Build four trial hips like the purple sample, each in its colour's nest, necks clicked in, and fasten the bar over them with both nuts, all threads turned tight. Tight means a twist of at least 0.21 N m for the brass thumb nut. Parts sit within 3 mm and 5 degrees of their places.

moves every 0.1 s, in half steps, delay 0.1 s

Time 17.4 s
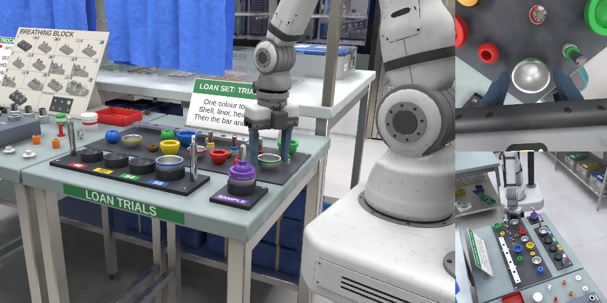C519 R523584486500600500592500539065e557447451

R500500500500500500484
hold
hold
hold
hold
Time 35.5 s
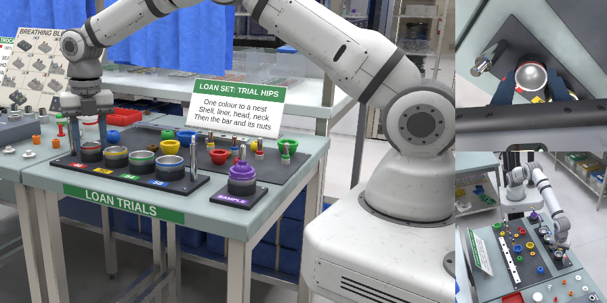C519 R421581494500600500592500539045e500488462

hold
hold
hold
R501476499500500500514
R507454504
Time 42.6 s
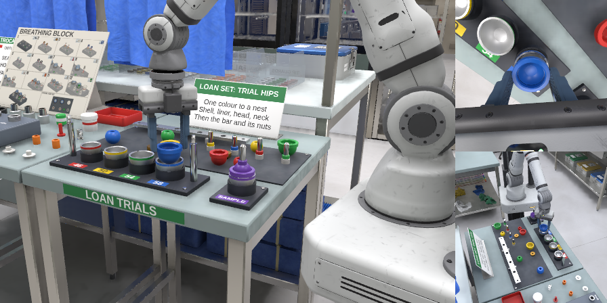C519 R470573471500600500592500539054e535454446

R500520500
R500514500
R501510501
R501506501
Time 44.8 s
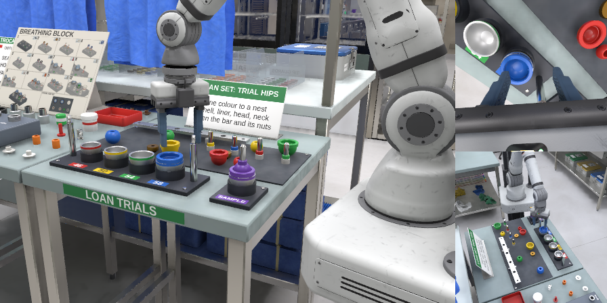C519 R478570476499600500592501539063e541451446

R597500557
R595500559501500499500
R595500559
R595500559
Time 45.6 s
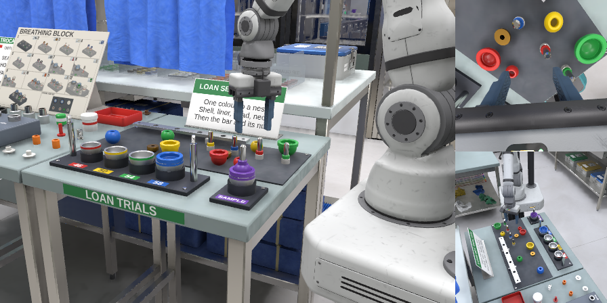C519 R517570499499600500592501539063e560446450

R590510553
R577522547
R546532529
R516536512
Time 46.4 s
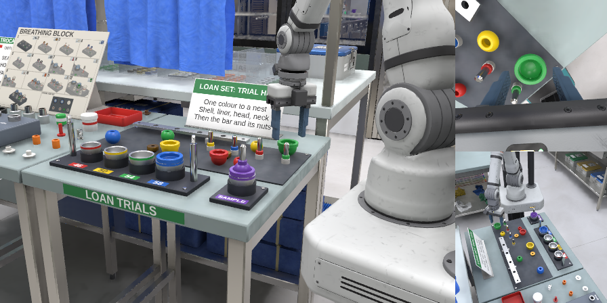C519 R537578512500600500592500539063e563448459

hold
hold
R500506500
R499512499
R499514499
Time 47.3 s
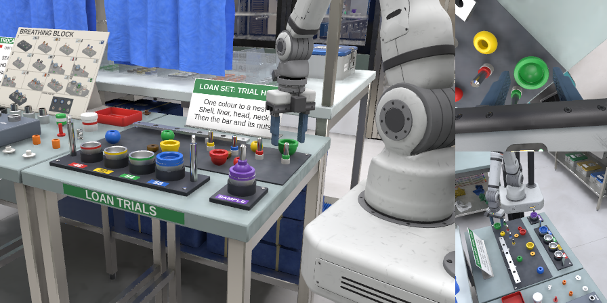C519 R537581512500600500592500539063e562449462

hold
R500498500500500500484
hold
hold
hold
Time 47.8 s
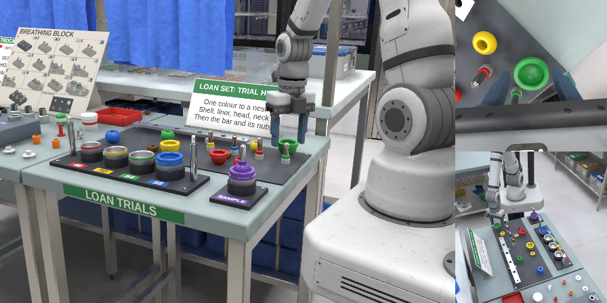C519 R537582512500600500592500539060e562449462

hold
hold
hold
R500500500500500500496
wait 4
R496474499
R488446495
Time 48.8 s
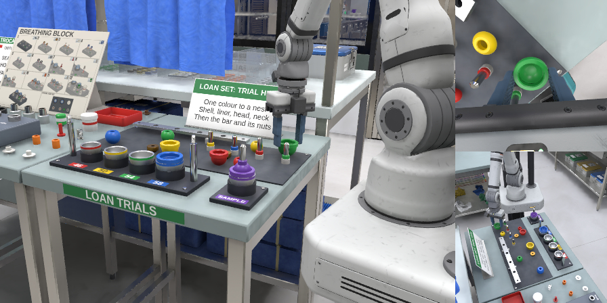C519 R537582511500600500592500539050e562449462

R467428486
R443426477
R418438470
R407452462
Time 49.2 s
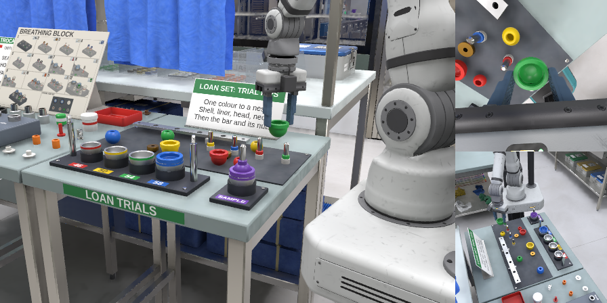C519 R528567508500600500592500539050e564446452

R398470460
R395480460
R395490457
R395494457
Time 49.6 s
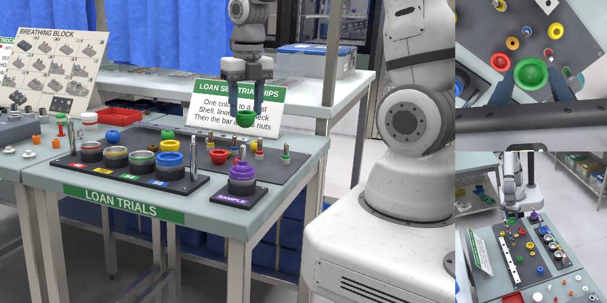C519 R507561500500600500592499539050e560446448

R395498457
R394502458
R394506458
R394508458
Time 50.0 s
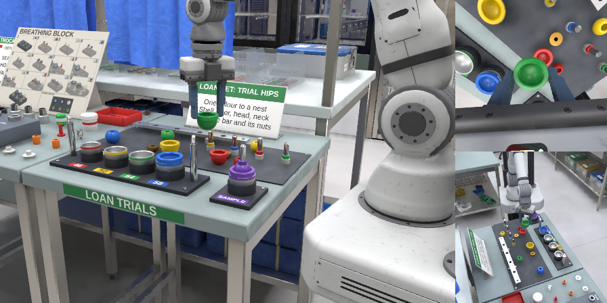C519 R486560491500600500592499539050e550448449

R395512460
R398518460
R404528462
R417534466
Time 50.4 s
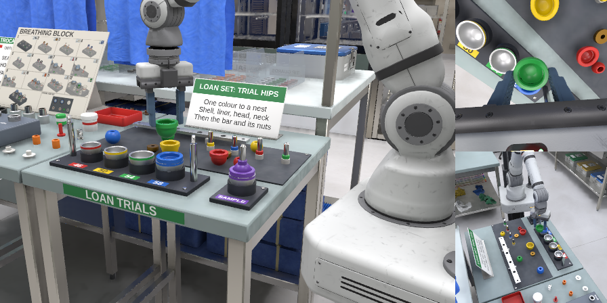C519 R464563483501600500592499539050e536454450

R444536478
R471534490
R490526496
R497516500
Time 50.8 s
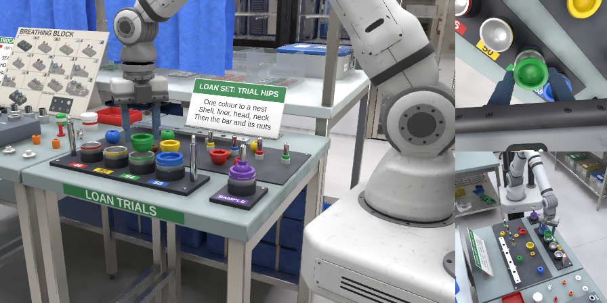C519 R454570479500600500592500539050e525460450

R500508500
hold
hold
hold
R501508499
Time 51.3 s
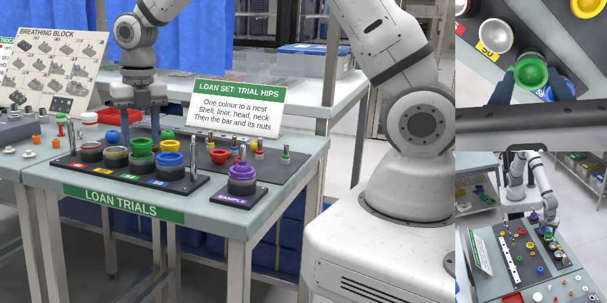C519 R453572478500600500592500539050e524461451

R501518499
R501522499
R503520500
R503516500
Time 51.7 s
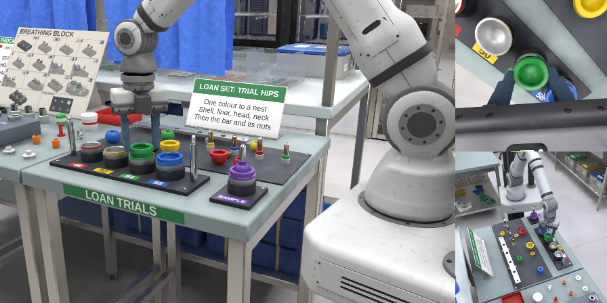C519 R454576478500600500592500539050e523462451

R500510500
R500504500
hold
R500500500
hold
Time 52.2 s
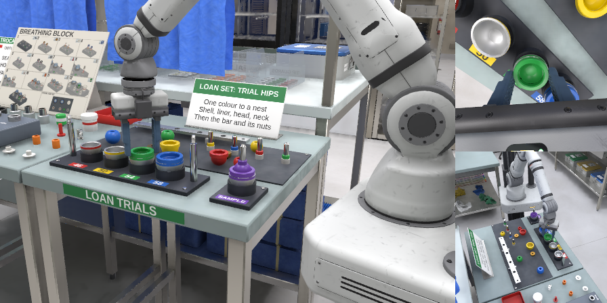C519 R454577478500600500592500539050e522462452

R500500500500500500510
R500500500500500500509
hold
hold
hold
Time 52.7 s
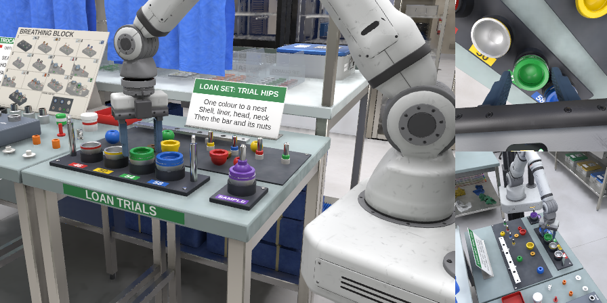C519 R454578478500600500592500539059e522463452

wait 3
R503476503
R506458511
R517462543
R528480578
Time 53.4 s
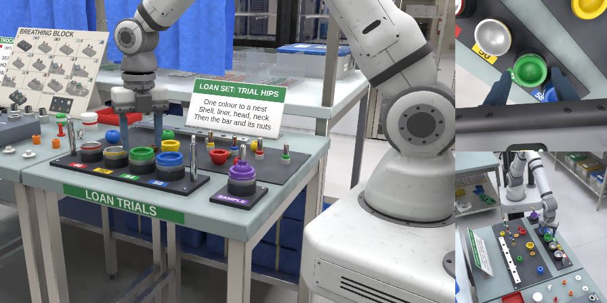C519 R454573479500600500592500539059e524461451

R536494599
R539500599
R536508591
R530516577
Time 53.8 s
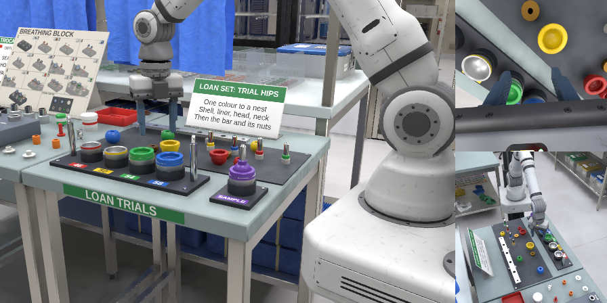C519 R461571497500600500592500539059e527461459

R517526546
R506532517
R500528500
R500518497
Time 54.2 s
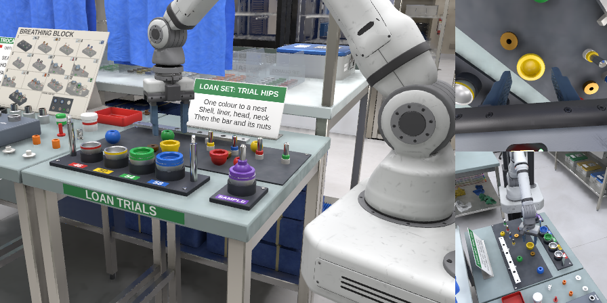C519 R465576508500600500592500539059e527464465

R501508499
R500502500
hold
hold
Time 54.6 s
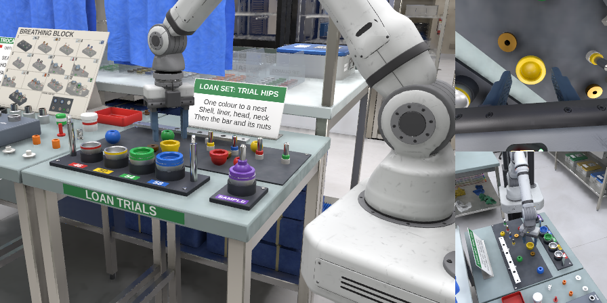C519 R465578508500600500592500539059e526465466

R500506500
R500512500
R501516499
R501514499
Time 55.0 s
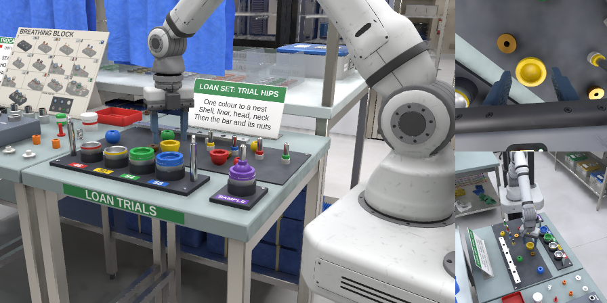C519 R465580508500600500592500539059e525465466

R501510499
R500508500
hold
hold
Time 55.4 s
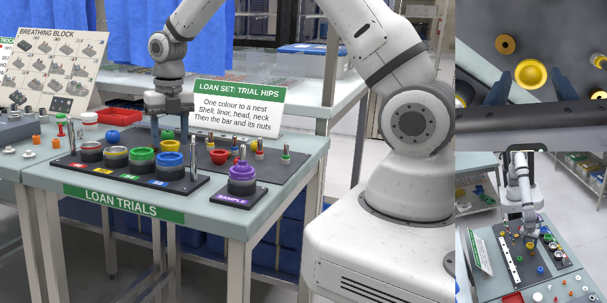C519 R465582508500600500592500539059e525466467

R500498500500500500484
hold
hold
hold
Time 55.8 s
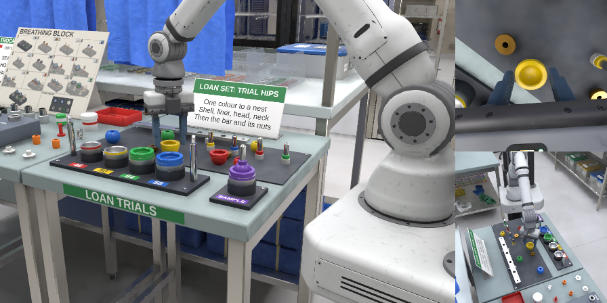C519 R465582508500600500592500539048e525466467

hold
hold
R500500500500500500494
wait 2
R497476497
R488452492
R467438474
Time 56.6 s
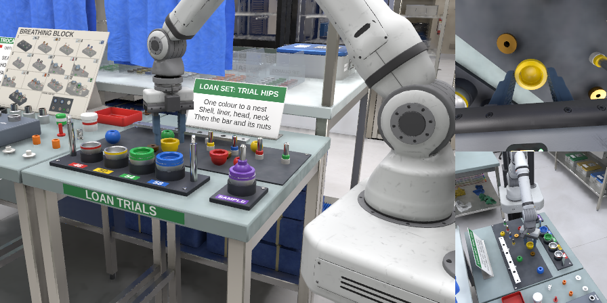C519 R464579507500600500592500539047e525466466

R443444455
R424464440
R417484436
R420498439
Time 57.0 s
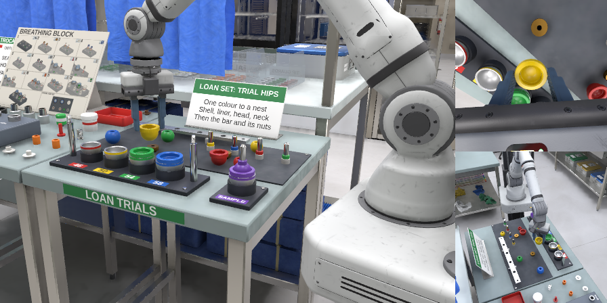C519 R452570498500600500592500539047e523464460

R429504445
R448506459
R465506473
R483508486
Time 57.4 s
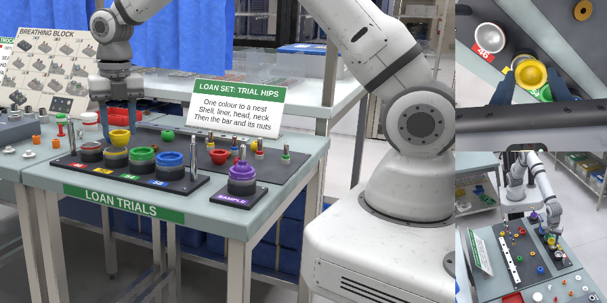C519 R439570488500600500592500539047e515469456

R494510495
R499508499
hold
hold
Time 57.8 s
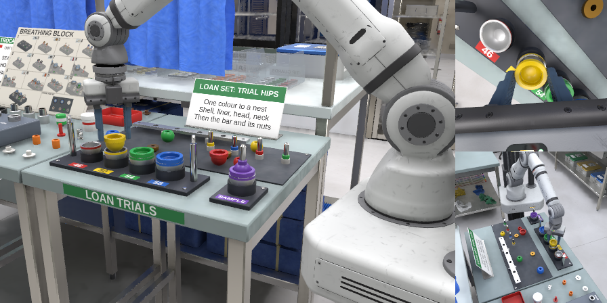C519 R437572487500600500592500539047e513471456

hold
R501508501
R501518501
R501522499
R501518499
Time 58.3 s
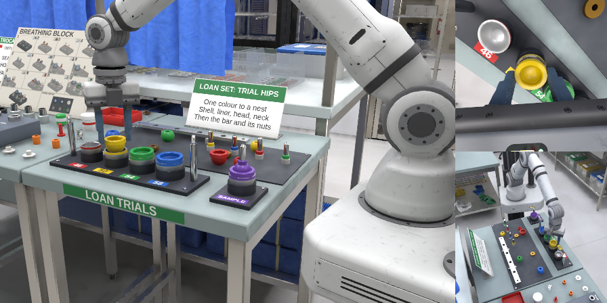C519 R437574487500600500592500539047e513472456

R501514499
R500510500
R500506500
hold
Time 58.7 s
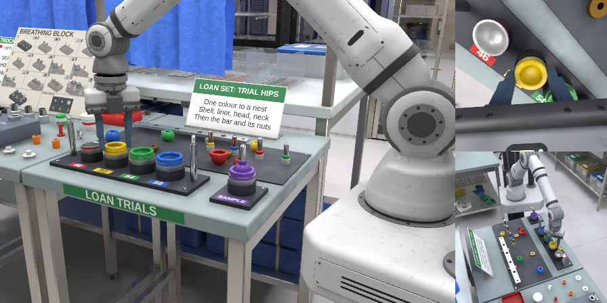C519 R437577486500600500592500539047e511473456

hold
R500500500500500500510
R500500500500500500508
hold
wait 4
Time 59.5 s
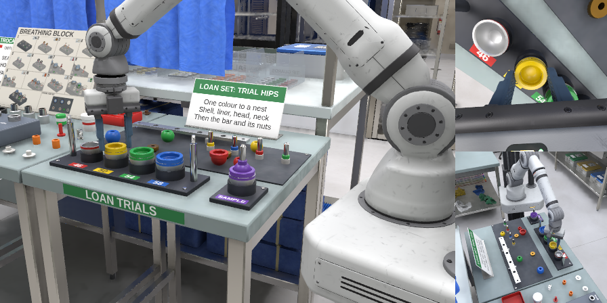C519 R437577486500600500592500539050e511473457

hold
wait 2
R503472500
R513450501
R550452505
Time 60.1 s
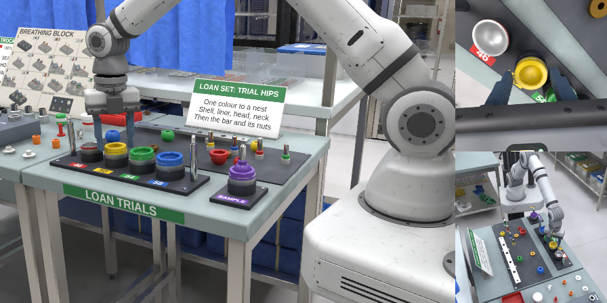C519 R437576486500600500592500539055e512472456

R589474510
R611490513
R615496514
R615498514
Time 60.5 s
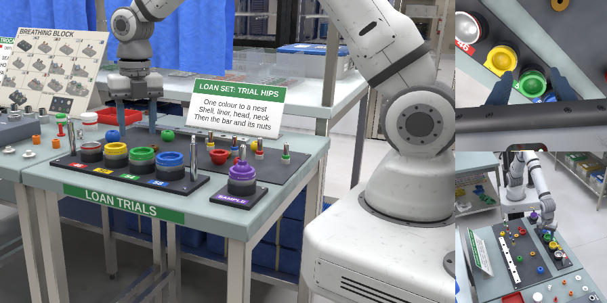C519 R453569488500600500592500539055e524462455

R614498513
R614500513
R612502514
R605512513
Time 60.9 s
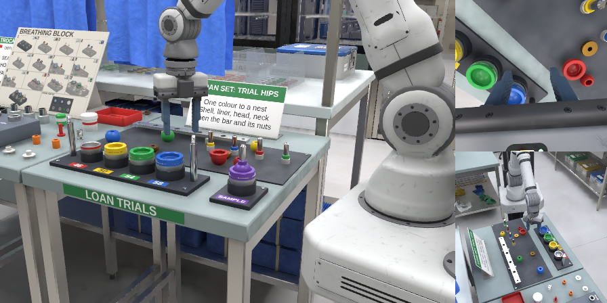C519 R477569491499600500592501539055e539453453

R589524510
R554536507
R521540503
R501534501
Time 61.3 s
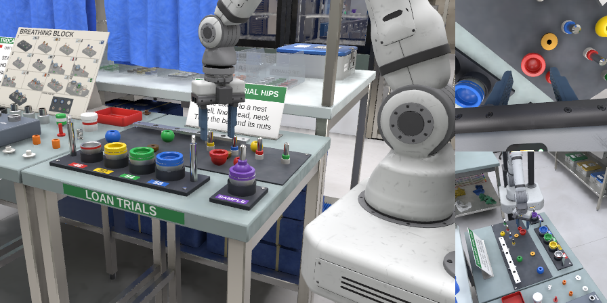C519 R495574493499600500592501539055e547450453

R499520499
R500508500
R500502500
hold
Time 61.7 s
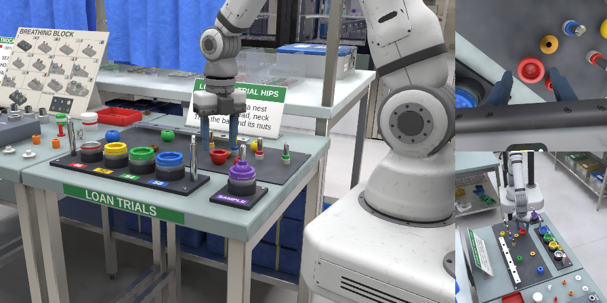C519 R495579493500600500592500539055e544452455

hold
R500506500
R500512500
R500516500
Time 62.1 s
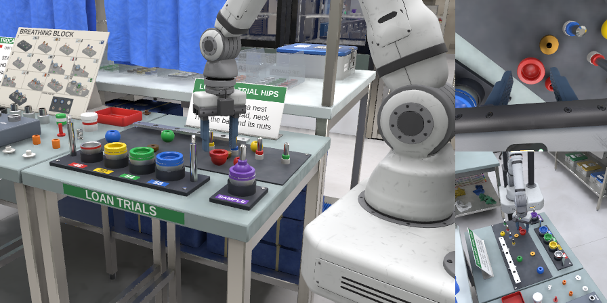C519 R495580493500600500592500539055e544452456

R501514499
R501510499
R500506500
R500504500
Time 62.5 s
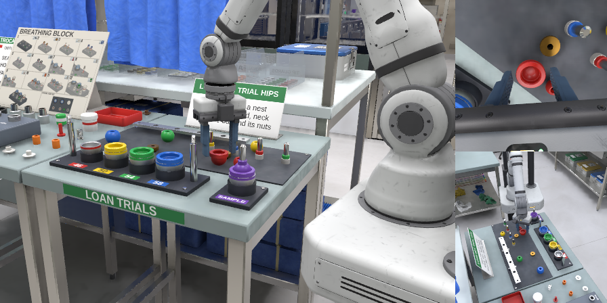C519 R495582493500600500592500539055e542453457

hold
hold
R500500500500500500484
hold
hold
